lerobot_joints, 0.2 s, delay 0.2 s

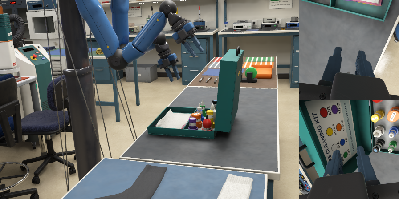R joints -10 16 122 -6 -105 97, 572 -150 363, 55 0 -84, -84 0 -55, 28. L joints -26 -12 124 -9 -94 -66, 398 98 187, 34 0 -94, -94 0 -34, 28. Torso joints 832. Base. Camera 870 -1621 586, -33 90 -28, 94 32 -6
{"right_j1.pos": -10.1, "right_j2.pos": 16.1, "right_j3.pos": 122.1, "right_j4.pos": -5.7, "right_j5.pos": -105.3, "right_j6.pos": 97.1, "right_grip.pos": 30, "left_j1.pos": -25.9, "left_j2.pos": -12.1, "left_j3.pos": 123.9, "left_j4.pos": -8.6, "left_j5.pos": -93.5, "left_j6.pos": -66.3, "left_grip.pos": 30, "t1.pos": 831.6, "forward.pos": 0.0, "left.pos": 0.0, "turn_left.pos": 0.0}

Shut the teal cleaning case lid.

{"right_j1.pos": -11.5, "right_j2.pos": 30.0, "right_j3.pos": 107.7, "right_j4.pos": -6.5, "right_j5.pos": -105.5, "right_j6.pos": 98.0, "right_grip.pos": 30, "left_j1.pos": -18.4, "left_j2.pos": -14.1, "left_j3.pos": 125.2, "left_j4.pos": -6.3, "left_j5.pos": -91.9, "left_j6.pos": -73.2, "left_grip.pos": 30, "t1.pos": 831.6, "forward.pos": -0.1, "left.pos": -0.1, "turn_left.pos": 0.0}
